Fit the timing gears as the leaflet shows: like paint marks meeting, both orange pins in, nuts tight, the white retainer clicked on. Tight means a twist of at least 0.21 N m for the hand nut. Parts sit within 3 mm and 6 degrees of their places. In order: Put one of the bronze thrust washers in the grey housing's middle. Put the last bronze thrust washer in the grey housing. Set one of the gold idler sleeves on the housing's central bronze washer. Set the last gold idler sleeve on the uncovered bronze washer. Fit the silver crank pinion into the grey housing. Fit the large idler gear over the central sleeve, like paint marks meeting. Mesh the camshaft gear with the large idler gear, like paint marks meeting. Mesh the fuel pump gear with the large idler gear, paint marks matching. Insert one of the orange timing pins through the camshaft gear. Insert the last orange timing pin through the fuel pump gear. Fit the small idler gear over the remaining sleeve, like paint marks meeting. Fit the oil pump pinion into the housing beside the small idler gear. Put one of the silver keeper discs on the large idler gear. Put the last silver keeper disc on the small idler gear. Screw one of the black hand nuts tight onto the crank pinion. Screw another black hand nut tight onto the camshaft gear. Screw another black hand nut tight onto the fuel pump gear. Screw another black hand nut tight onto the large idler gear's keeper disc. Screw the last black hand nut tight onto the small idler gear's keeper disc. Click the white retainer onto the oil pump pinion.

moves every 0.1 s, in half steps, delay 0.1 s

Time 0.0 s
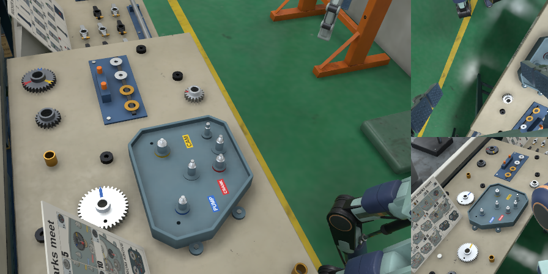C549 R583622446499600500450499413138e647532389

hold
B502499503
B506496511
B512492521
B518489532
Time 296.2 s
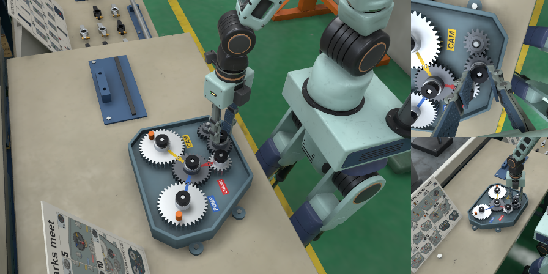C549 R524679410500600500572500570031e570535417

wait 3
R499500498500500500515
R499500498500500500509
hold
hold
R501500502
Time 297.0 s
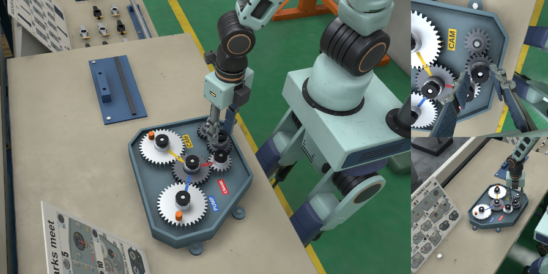C549 R523679410500600500572500570040e570535416

hold
hold
hold
R500500500500500500478
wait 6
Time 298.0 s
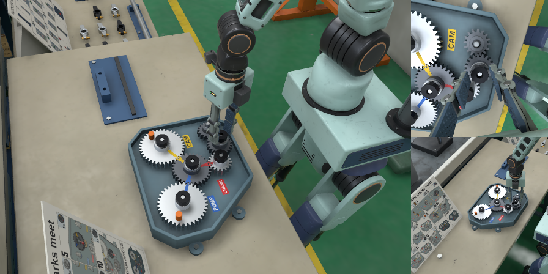C549 R524679410500600500572500570037e570535417

hold
hold
hold
hold
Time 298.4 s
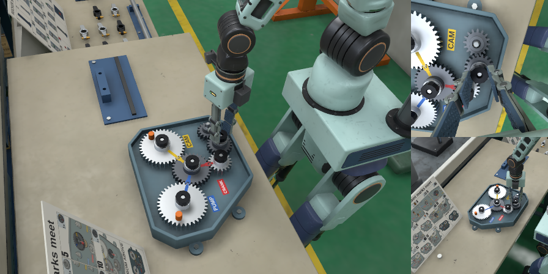C549 R524679410500600500572500570031e570535417

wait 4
R499500498500500500515
R499500498500500500509
hold
hold
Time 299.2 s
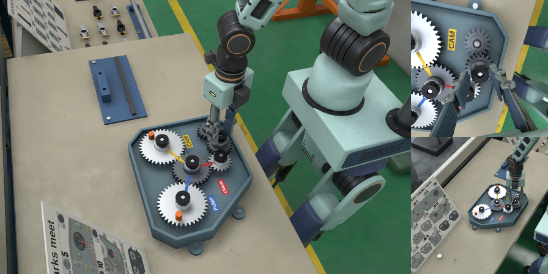C549 R523679410500600500572500570040e570535416

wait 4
R501500502500500500478
hold
R500500500
hold
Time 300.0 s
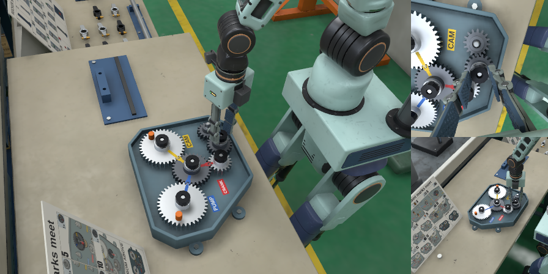C549 R524679410500600500572500570032e570535417

hold
hold
hold
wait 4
R500500500500500500515
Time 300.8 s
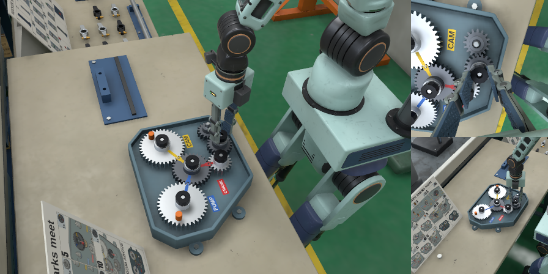C549 R524679410500600500572500570031e570535417

R499500498500500500509
hold
hold
hold
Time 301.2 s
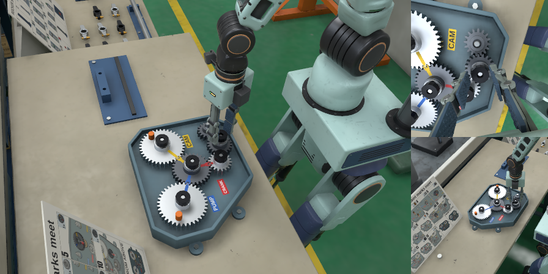C549 R523679410500600500572500570040e570535416

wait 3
R501500502500500500478
hold
R500500500
hold
hold
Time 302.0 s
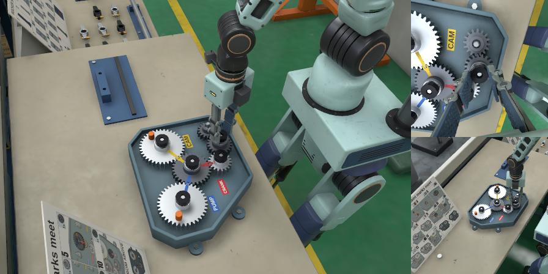C549 R524679410500600500572500570032e570535417

hold
hold
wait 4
R500500500500500500515
R500500500500500500509
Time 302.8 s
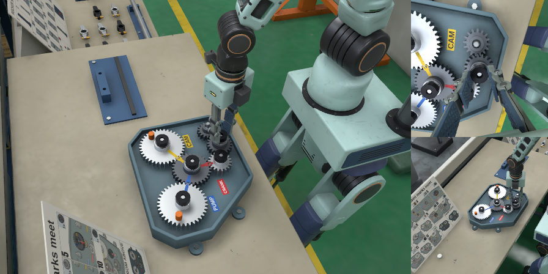C549 R524679410500600500572500570031e570535417

hold
hold
R500500500
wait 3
R500500500500500500478
hold
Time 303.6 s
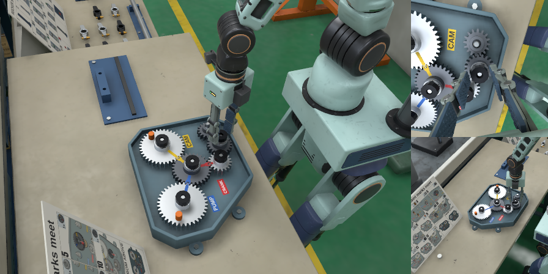C549 R524679410500600500572500570040e570535417

hold
hold
hold
hold
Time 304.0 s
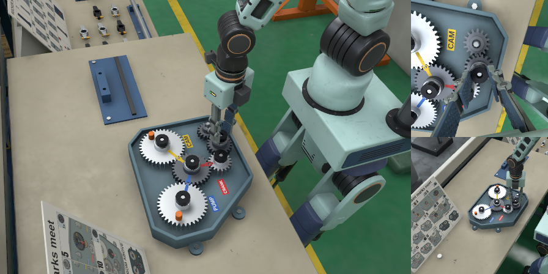C549 R524679410500600500572500570032e570535417

hold
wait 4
R500500500500500500515
R500500500500500500509
hold
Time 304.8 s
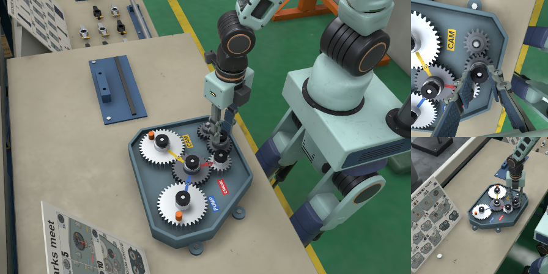C549 R524679410500600500572500570032e570535417

hold
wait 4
R500500500500500500478
hold
hold
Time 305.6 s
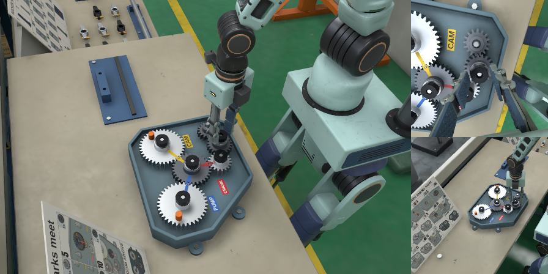C549 R524679410500600500572500570040e570535417

hold
hold
hold
hold
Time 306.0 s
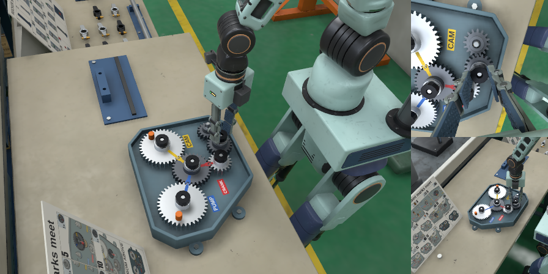C549 R524679410500600500572500570031e570535417

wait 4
R500500500500500500514
R499500498500500500509
hold
R500500500
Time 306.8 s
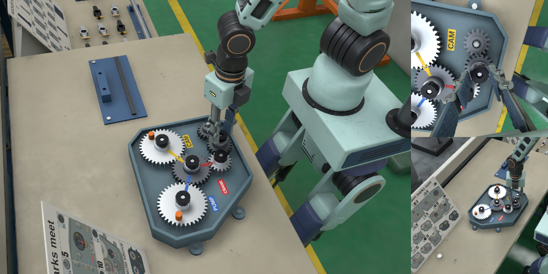C549 R524679410500600500572500570041e570535416

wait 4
R500500500500500500478
hold
hold
hold
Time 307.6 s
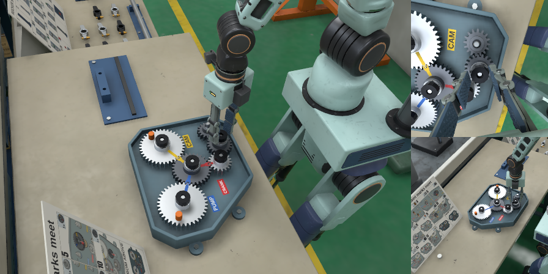C549 R524679410500600500572500570034e570535416

hold
hold
hold
hold
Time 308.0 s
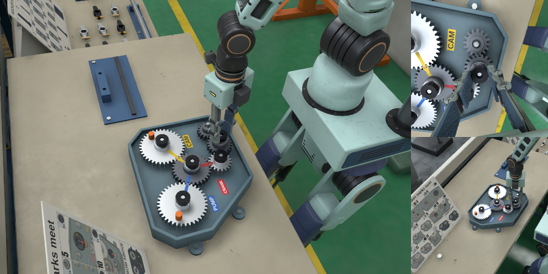C549 R524679410500600500572500570031e570535416

hold
hold
hold
R500500500498500501514
R500500500498500501509
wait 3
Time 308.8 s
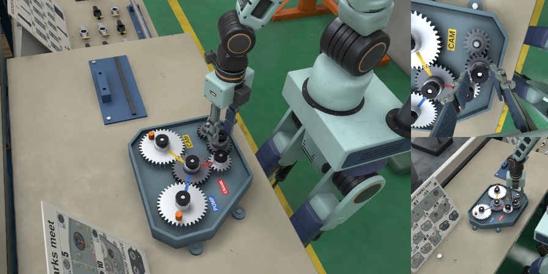C549 R524679410499600500572501570040e570535417

hold
hold
hold
R500500500500500500478
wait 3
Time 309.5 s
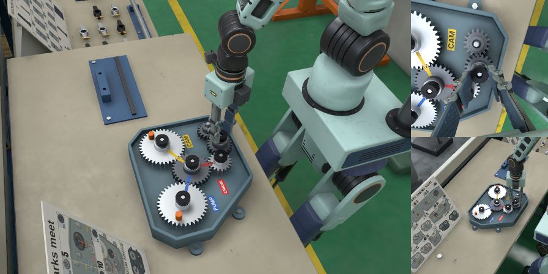C549 R524679410499600500572501570032e570535417

hold
hold
hold
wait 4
R499500498500500500514
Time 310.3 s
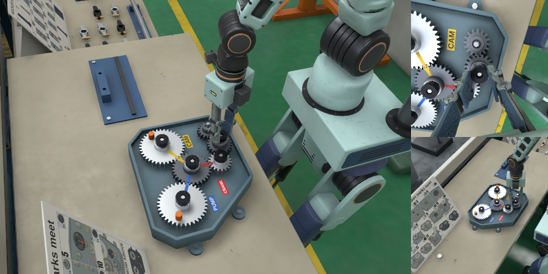C549 R524679410499600500572501570031e570535417

R499500498500500500509
hold
hold
hold
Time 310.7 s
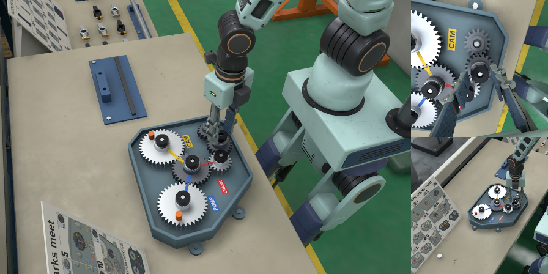C549 R523679410499600500572501570040e570535417

hold
hold
hold
R500500500500500500478
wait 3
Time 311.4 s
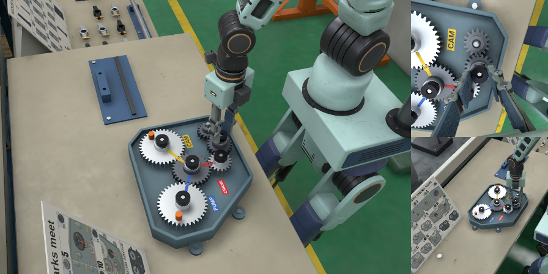C549 R524679410500600500572501570032e570535417

hold
hold
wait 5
R499500498500500500515
R499500498500500500509
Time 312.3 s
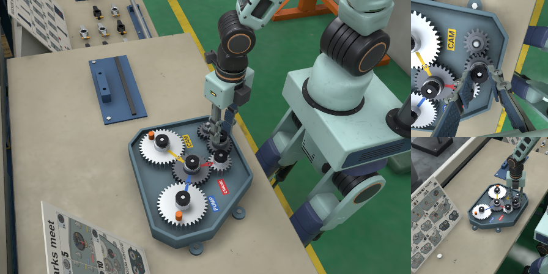C549 R524679410500600500572500570031e570535417

hold
hold
R501500502
hold
hold
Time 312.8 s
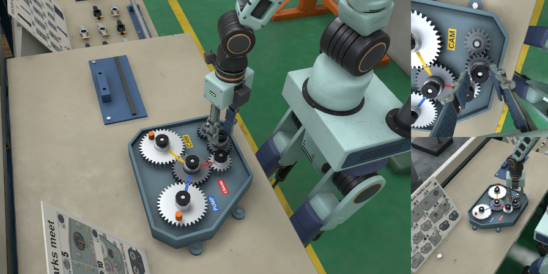C549 R524679410500600500572500570040e570535417

hold
R500500500500500500478
hold
hold
hold
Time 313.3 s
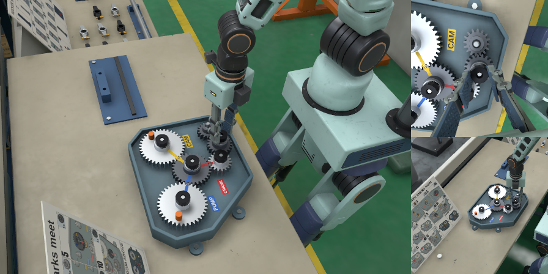C549 R524679410500600500572500570032e570535417

hold
hold
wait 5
R499500498500500500514
R499500498500500500509
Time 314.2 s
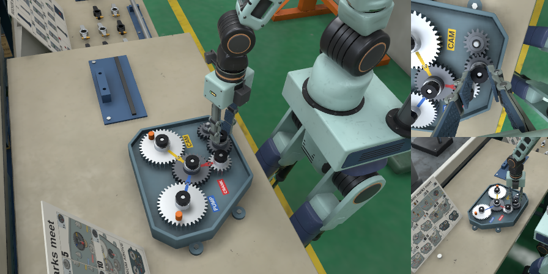C549 R524679410500600500572500570031e570535417

hold
hold
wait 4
R501500502500500500478
hold
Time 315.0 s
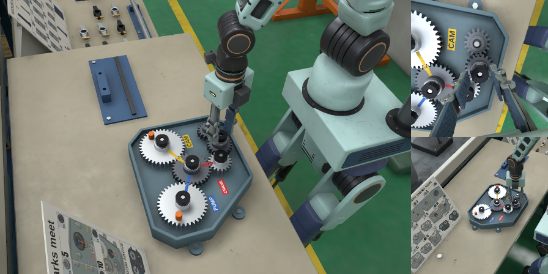C549 R524679410500600500572500570040e570535417

R500500500
hold
hold
hold
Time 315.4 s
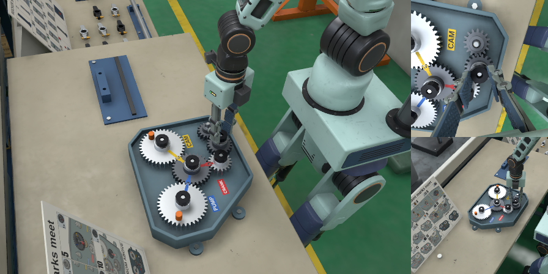C549 R524679410500600500572500570032e570535417

hold
hold
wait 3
R499500498500500500514
R499500498500500500509
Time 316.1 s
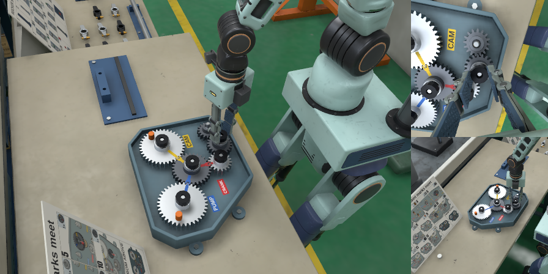C549 R524679410500600500572500570031e570535417

R500500500
hold
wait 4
R500500500500500500478
hold
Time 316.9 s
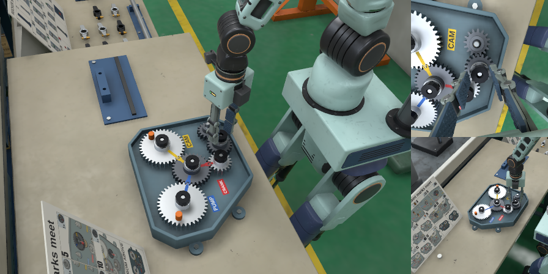C549 R524679410500600500572500570040e570535417

hold
hold
hold
hold
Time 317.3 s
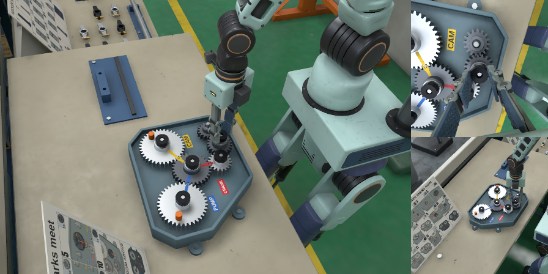C549 R524679410500600500572500570032e570535417

hold
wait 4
R499500498500500500515
R499500498500500500509
R500500500
